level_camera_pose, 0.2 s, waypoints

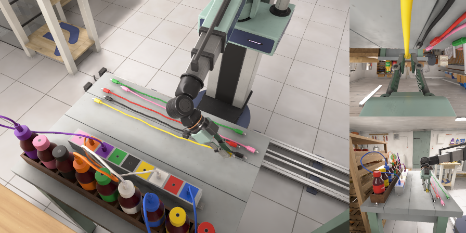R 170 807 457, 70 62 -36, 43 4 90, 15. Base. Camera 1666, -1 80 60, 100 1 0
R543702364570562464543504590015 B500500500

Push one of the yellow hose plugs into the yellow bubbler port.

R538692358557577471526516595000
